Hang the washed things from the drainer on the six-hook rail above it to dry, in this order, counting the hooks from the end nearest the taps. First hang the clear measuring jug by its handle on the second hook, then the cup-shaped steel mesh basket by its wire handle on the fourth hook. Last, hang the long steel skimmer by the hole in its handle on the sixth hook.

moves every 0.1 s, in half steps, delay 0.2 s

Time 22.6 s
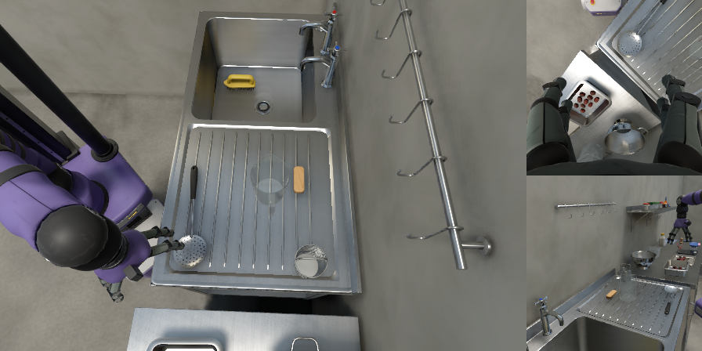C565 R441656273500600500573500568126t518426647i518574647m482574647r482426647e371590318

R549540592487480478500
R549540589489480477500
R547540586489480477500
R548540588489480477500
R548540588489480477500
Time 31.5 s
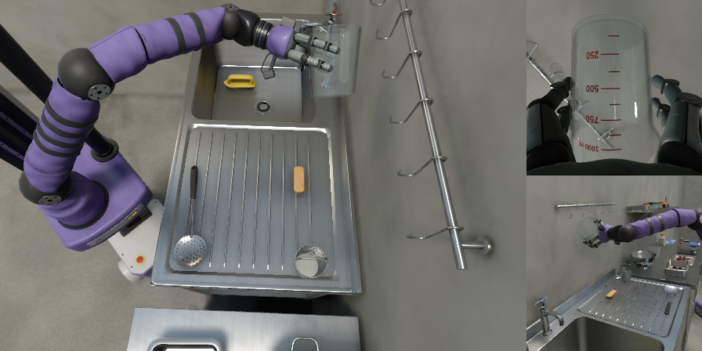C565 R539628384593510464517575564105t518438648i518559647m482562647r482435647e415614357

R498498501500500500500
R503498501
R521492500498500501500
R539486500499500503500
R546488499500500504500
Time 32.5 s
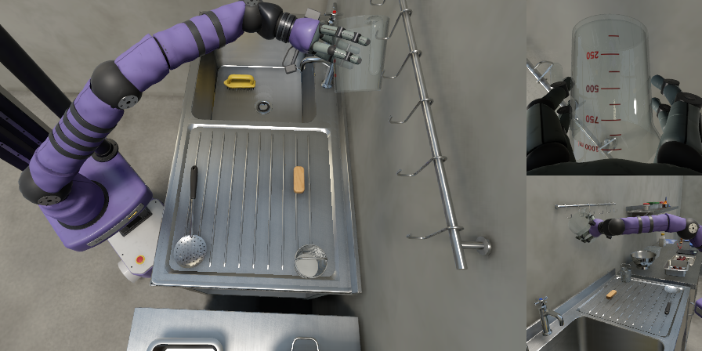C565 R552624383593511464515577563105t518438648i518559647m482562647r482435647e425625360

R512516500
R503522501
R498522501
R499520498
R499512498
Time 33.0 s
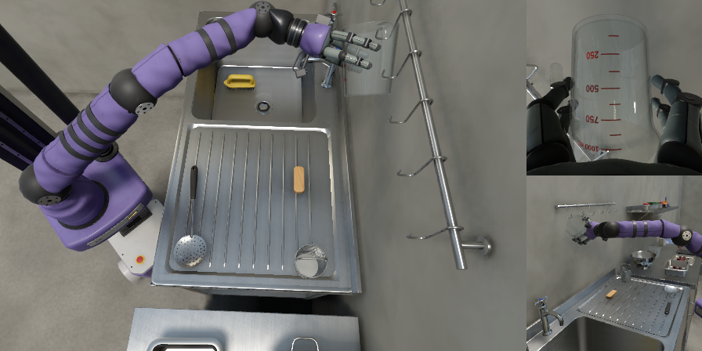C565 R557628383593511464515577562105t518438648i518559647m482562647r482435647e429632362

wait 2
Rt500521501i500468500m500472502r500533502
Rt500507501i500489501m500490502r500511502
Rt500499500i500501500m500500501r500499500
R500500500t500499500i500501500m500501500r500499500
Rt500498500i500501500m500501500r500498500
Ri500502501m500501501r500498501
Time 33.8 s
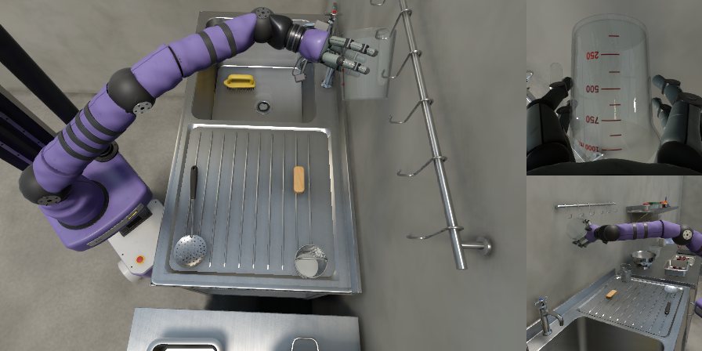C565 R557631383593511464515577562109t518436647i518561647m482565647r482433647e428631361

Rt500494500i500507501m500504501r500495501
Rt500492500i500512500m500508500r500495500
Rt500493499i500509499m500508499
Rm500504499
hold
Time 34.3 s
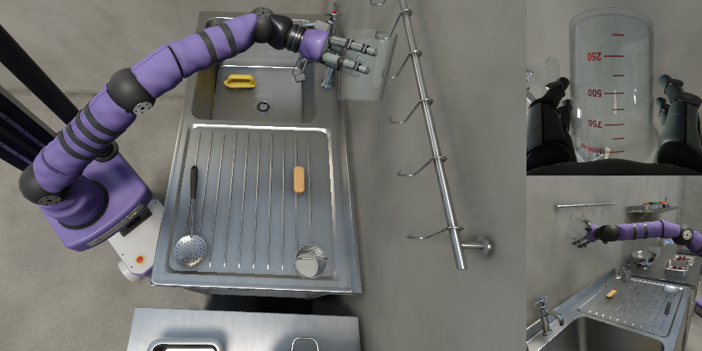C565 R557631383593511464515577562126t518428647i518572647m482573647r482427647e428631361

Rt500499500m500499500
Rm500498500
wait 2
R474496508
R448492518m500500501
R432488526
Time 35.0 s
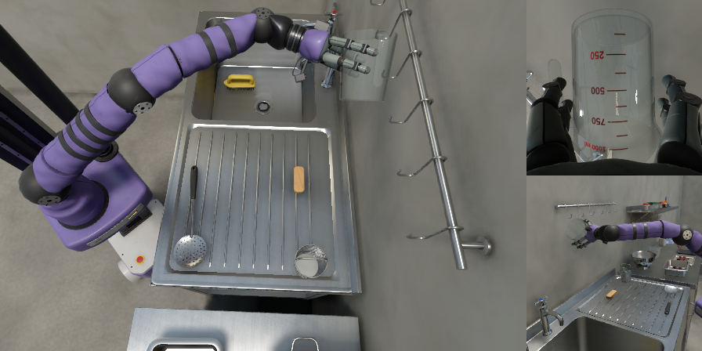C565 R557631383593511464515577562126t518426647i518574646m482574646r482427647e428631361

R428492528
R422492529
R420488530
R448492518
hold
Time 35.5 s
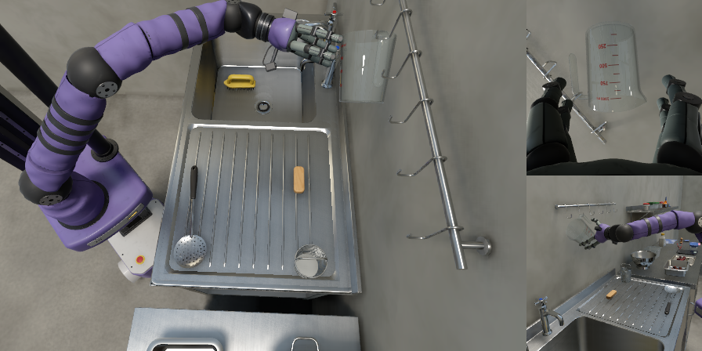C565 R537629390593510465515577562126t518426647i518574646m482574647r482427647e416616361

R502502499
hold
R495502496503502501500t500503500i500497500m500497499r500502499
R481522472512512500500t500505500i500495500m500495499r500504499
R467542443520522498500t500505500i500495500
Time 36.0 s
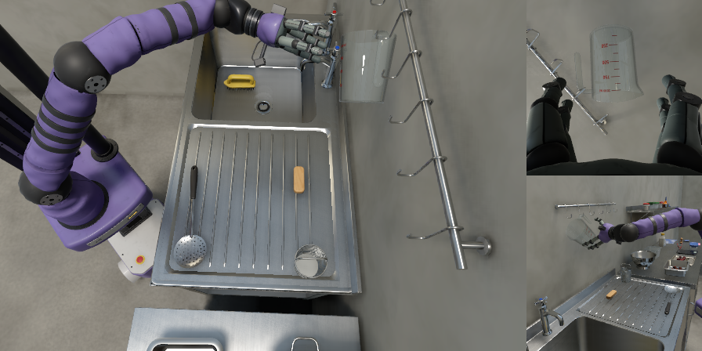C565 R532628392593511464515576563126t518426647i518574646m482574647r482427647e411613360

R462548430524528498500t500504500i500495500m500496500r500505500
R468550429526528497500t500502500i500499500m500498500r500502500e498490480
R478550430526528497500t500506502i500489503m500488503r500512503
R487550429527528498500t500500499i500499500m500499500r500501500
R497550430525528499500t500503501i500494501m500494501r500507501
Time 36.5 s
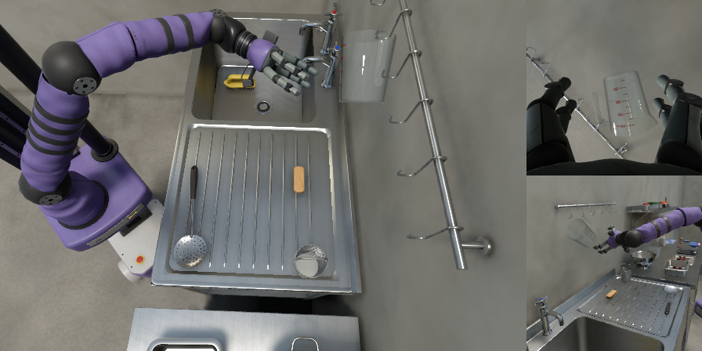C565 R524640375584518448532562572118t518433647i518567647m482567647r482433647e409610357

R503550429524528498500t500510502i500485502m500485502r500515502
R506552427524528498500t500499500i500503499m500503499r500497499
R505550428527528498500i500507498
R507550429527528498500
R509548428524528498500t500498499
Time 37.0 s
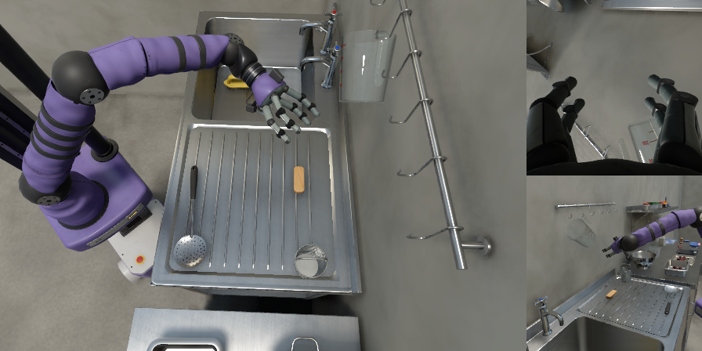C565 R523655354568531433553543573104t518438648i518558649m482558648r482442649e414611353

R507550429524526498500
R507550429526526497500
R506548427526528497500
R507550429524528498500
R509548428526526497500
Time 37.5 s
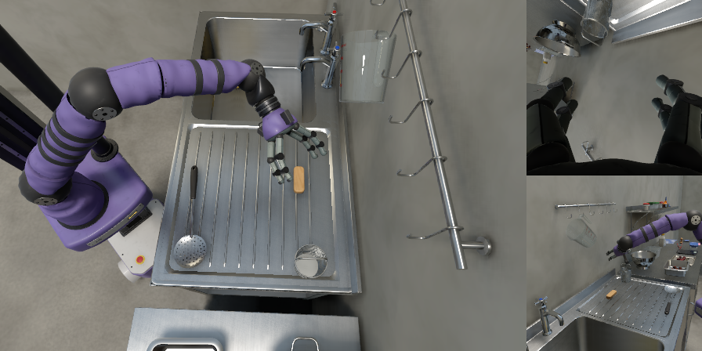C565 R525670334550546427573523565115t518434647i518566647m482565647r482435647e421615347

R508550426526526497500
R506548427524526498500
R507550429527526498500
R508550426527528498500
R507546431524526498500
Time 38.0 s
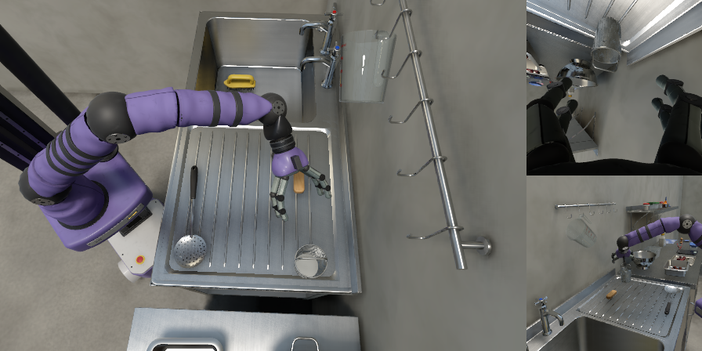C565 R526684314533563429588507547115t518434647i518566647m482565647r482435647e428621337

R504528459513514499500
R500506488503504498500
R498498501
hold
R501504497497500499500
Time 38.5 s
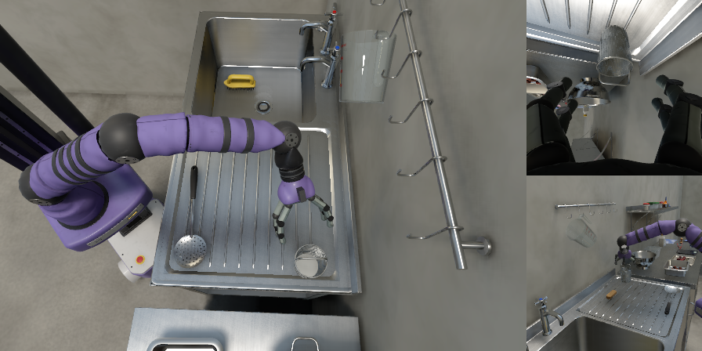C565 R527693302524572435594500534115t518434647i518566647m482565647r482435647e433627329

R503530494486500496500
R507560489474498492500
R510574485468498489500e526542529
R508572482470500488500
R509566476473500490500
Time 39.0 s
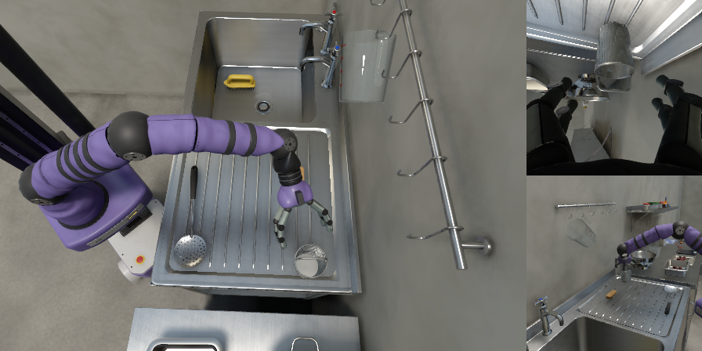C565 R528702300527561426594500534115t518434647i518566647m482565647r482435647e435630332

R512558472479500491500
R513548467485500495500
R513538462489500497500
R512528461494498497500
R513516462
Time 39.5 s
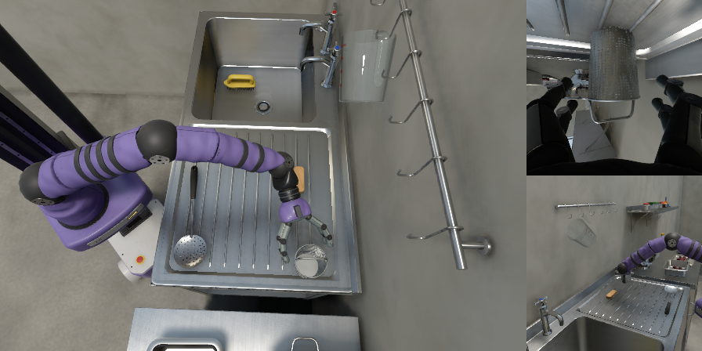C565 R532717292531543415594500534115t518434647i518566647m482565647r482435647e443644337

R508506477500500500500
hold
hold
hold
Rt500504500i500497500m500497500r500503500
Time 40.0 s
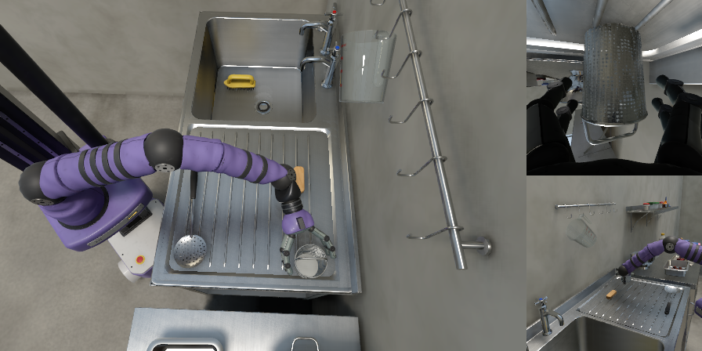C565 R534721285531541414594500534115t518434647i518566647m482565647r482435647e445649335

Rt500506500i500495500m500495500r500505500
Ri500495500m500495500
Ri500495500m500495500r500505500
Rt500501500i500495500m500495500r500505500
Rt500501500i500495500m500495500r500505500
Rt500502500i500495500m500495500r500505500
Rt500503500i500495500m500495500r500505500
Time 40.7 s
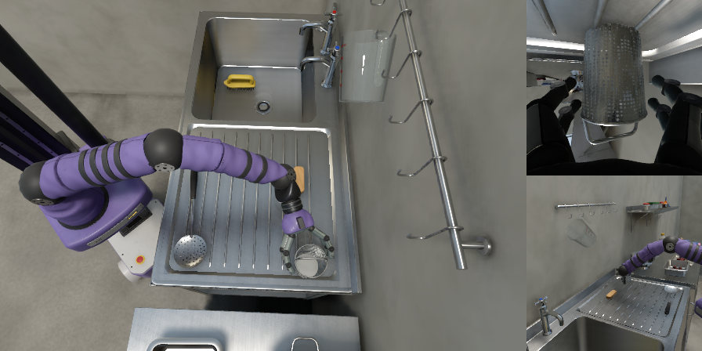C565 R534721285531541414594500534102t518440647i518559646m482559647r482441647e445649335

Rt500504500i500495500m500495500r500505500
Rt500504500i500495500m500495500r500505500
Rt500504500i500494500m500495500r500505500
Rt500504500i500494500m500495500r500505500
Rt500504500i500495500m500495500r500505500
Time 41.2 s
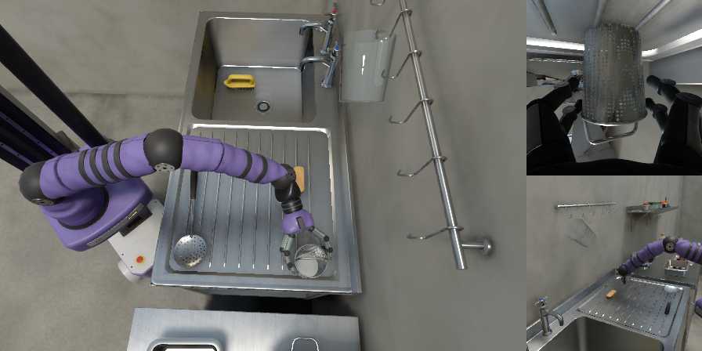C565 R534721285531541414594500534091t518445647i518551646m482551647r482449647e445649335

Rt500504500i500495500m500499500r500501500
Rt500504500i500500501r500500501
Rt500504500m500501500r500501500
Rt500504500i500501500r500501500
Rt500504500r500499500
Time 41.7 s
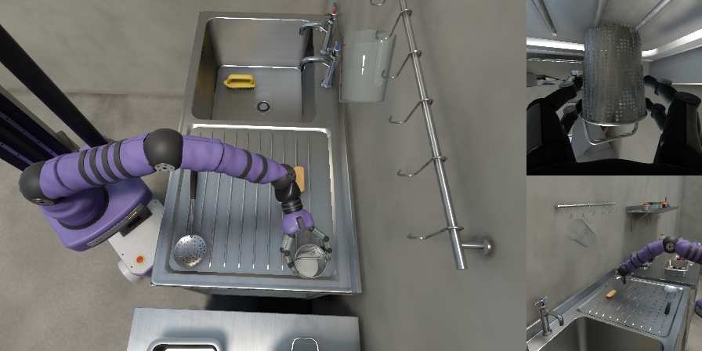C565 R534721285531541414594500534080t518451647i518547647m482548646r482449647e445649335

Rt500499500m500498500r500501500
Rt500505500i500488500m500487500r500512500
Rt500513499i500477498m500475498r500524498
Rt500520498i500471496m500470496r500530496
Ri500473496r500530496
Ri500474496
hold
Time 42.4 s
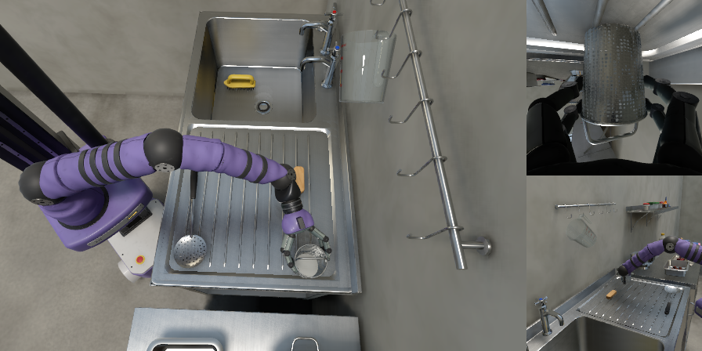C565 R534721285531541414594500534074t518454647i518545647m482546646r482452647e445649335

hold
R488460500
R475420501
R469402506500494500500
R475408512500486500500
R482418520500478500500
R484426528500470500500
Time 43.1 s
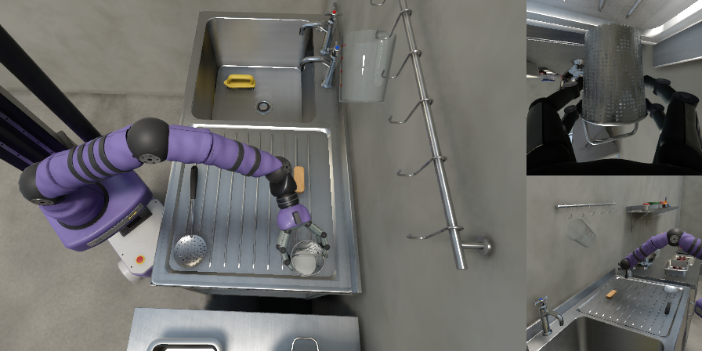C565 R530707286533541415593500536074t518455647i518545647m482546646r482452647e439636335

R489436532500466500500
R492446530500464500500
R495454531500464500500
R496456530500466500500
R496458530500466500500
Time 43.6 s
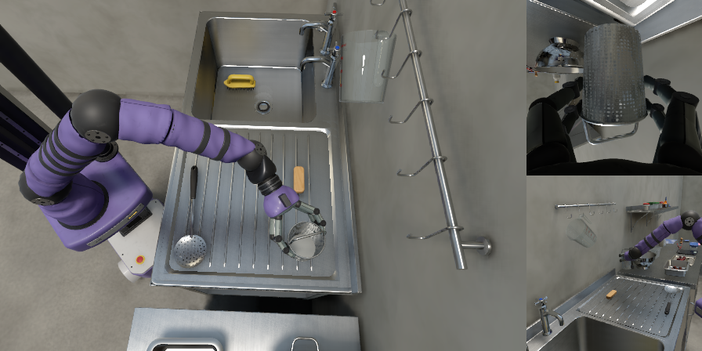C565 R527688294556541428579500562074t518455647i518545647m482546646r482452647e423615334

R496458530500464500500
R496458530500464500500
R496458530501464502500
R496458530501464502500
R497456532502464499500
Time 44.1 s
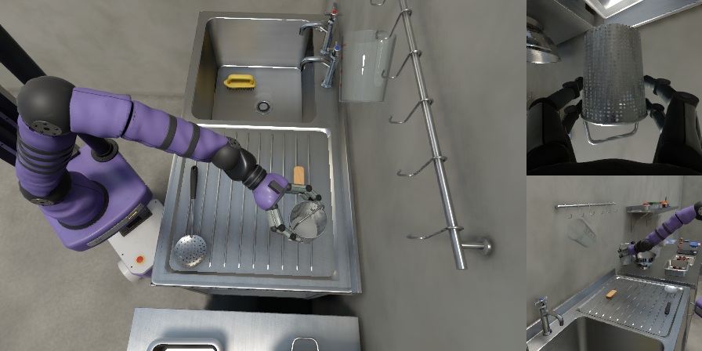C565 R526676303577540451553500585074t518455647i518545647m482546646r482452647e409604331

R498456529500466500500
R498458529500466500500
R497458532500464500500
R498458529500464500500
R500456528500464500500
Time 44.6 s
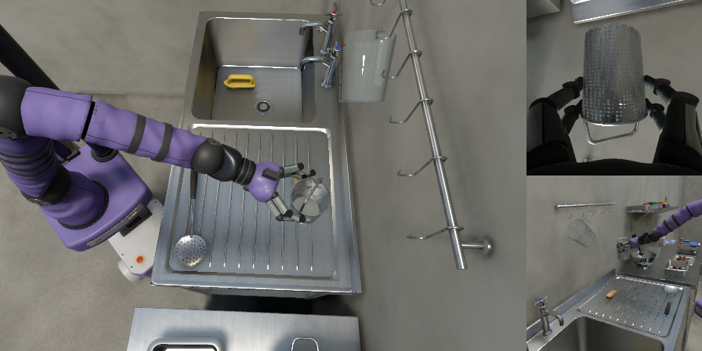C565 R526664313589541480522500598074t518455647i518545647m482546646r482452647e398598325

R503454529500466500500
R507446528502466499500
R512436528502464499500
R519424521501468497500e505514453
R525418520499474498500
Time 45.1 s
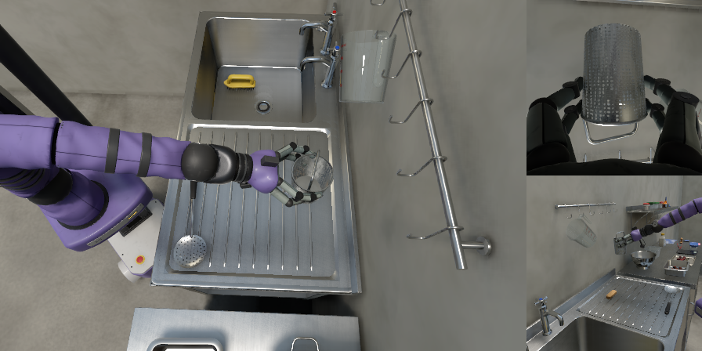C565 R526652322590542510489500599074t518455647i518545647m482546646r482452647e392597308

R533418520500482500500e525504523
R538422506e531504538
R539424500e534506543
R537426500e538510542
R523450500e528508528
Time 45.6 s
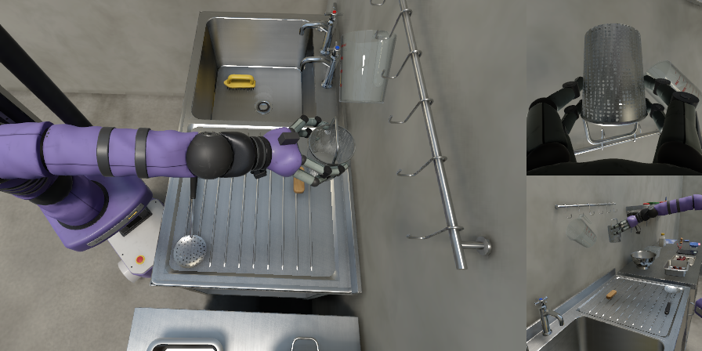C565 R534630327586542528469500595074t518455647i518545647m482546646r482452647e397599307

R510480501e510504510
R502496499501500497500e503500501
hold
hold
R518492499
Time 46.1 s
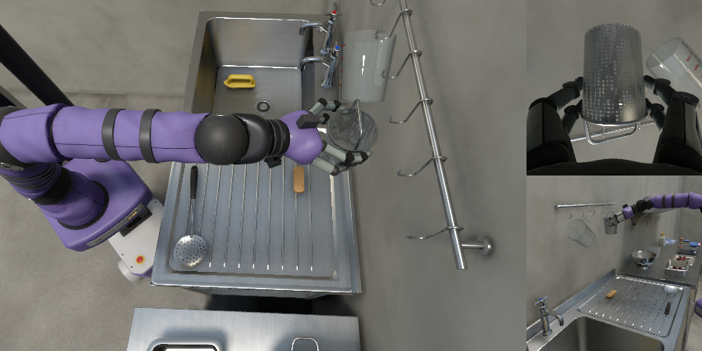C565 R539620327587541529469500595074t518455647i518545647m482546646r482452647e402601313

R538486499498502501500e547524517
R549486501e556530525
R544486504500502500500e555534523
R538490499e549534518
R537496500500502500500e546536512
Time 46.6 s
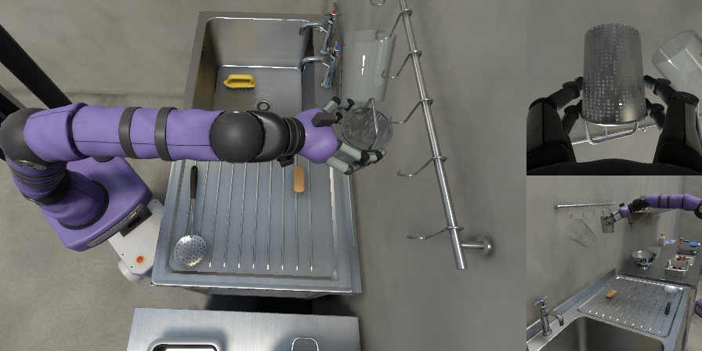C565 R546618327586542528469500595074t518455647i518545647m482546646r482452647e410605316

R532502500e541534511
R525506499e534530510
R516512500e517514506
R504520500e500498504
R497522499e491490505
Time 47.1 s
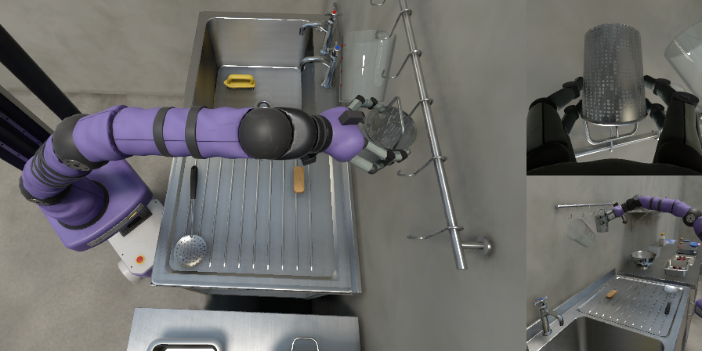C565 R556617326587542527471500596074t518455647i518545647m482546646r482452647e423615320

R497520499e493492504
R498512501e497494502
R500504500e498498501
hold
hold
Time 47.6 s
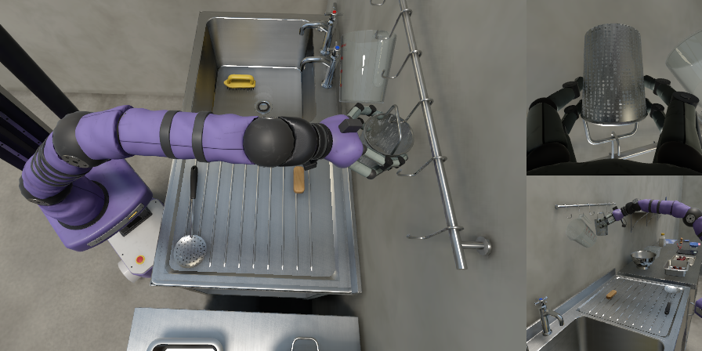C565 R557623326587542527471500596074t518455647i518545647m482546646r482452647e422614321

Rt500516499i500476497m500476498r500527498
Rt500505502i500489502m500487502r500514502
Rt500488503i500509504m500508504r500496504
Rt500475501i500520502m500519502r500479501
Rt500476499i500524499m500523499
Ri500520497m500519497r500481497
Rt500493498i500512497m500511497r500490497
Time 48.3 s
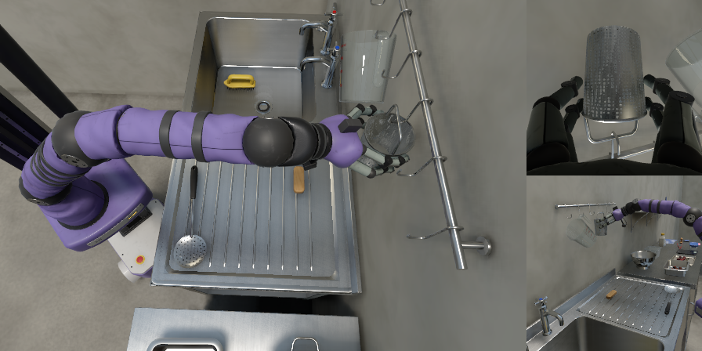C565 R557623326587542527471500596094t518443650i518553650m482554650r482446650e422614321

Rt500495498
hold
hold
Rt500501500m500501500
R497498499
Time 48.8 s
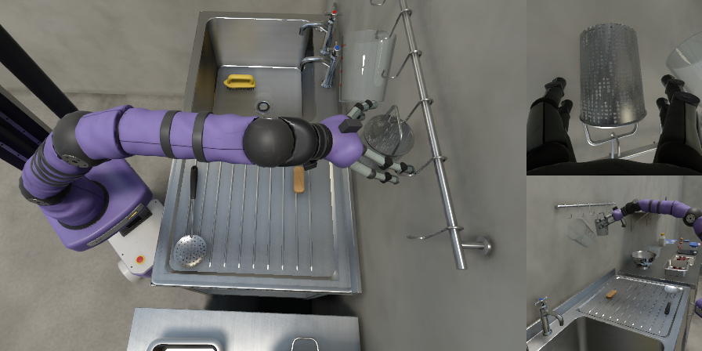C565 R557623326587542527471500596126t518425647i518573647m482573647r482426647e422614321

R480488493
R458478487
R439470482
R432468479
R426464476
